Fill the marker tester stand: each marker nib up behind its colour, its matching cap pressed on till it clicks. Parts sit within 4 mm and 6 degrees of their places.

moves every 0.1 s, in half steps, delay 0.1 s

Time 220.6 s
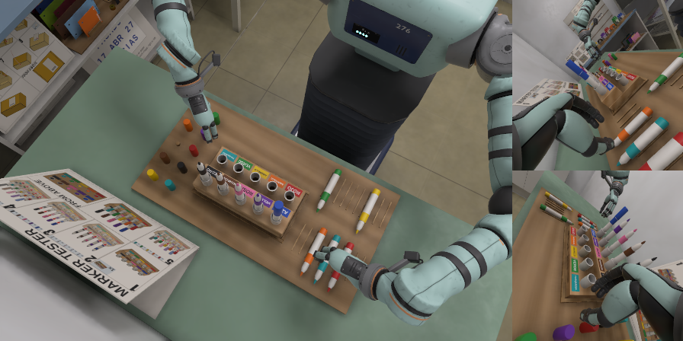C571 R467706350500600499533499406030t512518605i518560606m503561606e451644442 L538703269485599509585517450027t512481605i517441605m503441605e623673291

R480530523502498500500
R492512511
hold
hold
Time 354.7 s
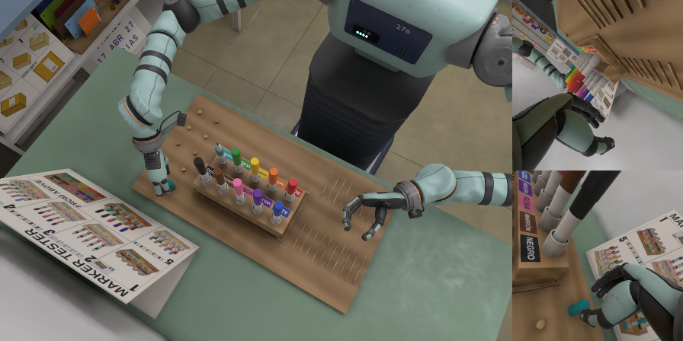C571 R443714319500600500507500400030t512518604i517561606m503560605e454676413 L551694283445499416584493446026t513480605i518441605m504441606e665674303

R502530502
R502524502
R502516502
hold
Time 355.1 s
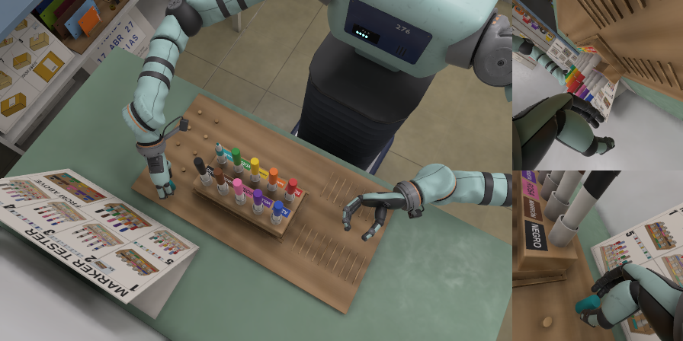C571 R443720319500600500507500400030t512518604i517561606m503560605e455679413 L551694283445499416584493446026t513480605i518441605m504441606e665674303

hold
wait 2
Rt500503500i500495500m500497500
Rt500505500i500493500m500495500
Rt500505500i500493499m500495500
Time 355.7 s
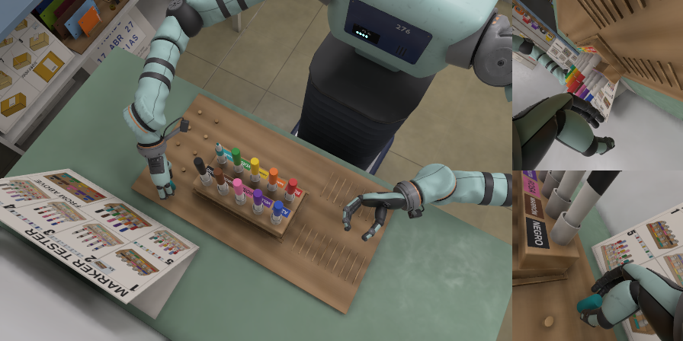C571 R443720319500600500507500400029t513518604i517560606m503560605e455679413 L551694283445499416584493446026t513480605i518441605m504441606e665674303

Rt500504500i500493499m500495500
Rt500504500i500494500m500495500
Rt500504500m500495500
Rt500499500i500501500m500495500
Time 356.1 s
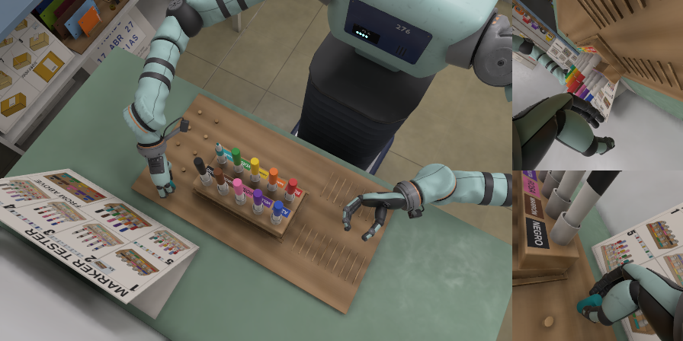C571 R443720319500600500507500400016t513523604i518551605m503553605e455679413 L551694283445499416584493445026t513480605i518441605m504441606e665674303

Rm500494500
Rt500504499i500495499m500499499
Rt501509498i500493499
Rt500507499i500495499
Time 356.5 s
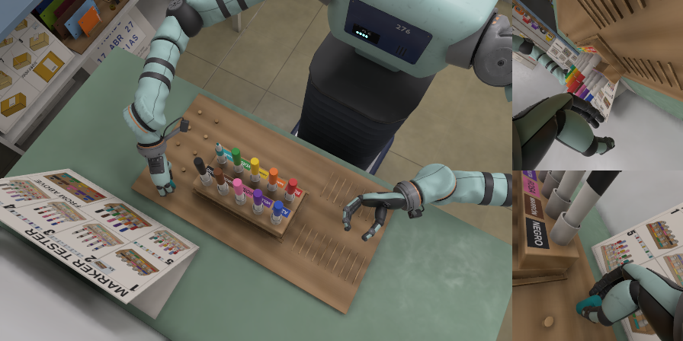C571 R443720319500600500507500400015t513522605i518551605m503549606e455679413 L551694283445499416584493446026t513480605i518441605m504441606e665674303

R502488502
R503474505
R512452512500496500500
R523432522500494500500t501506499
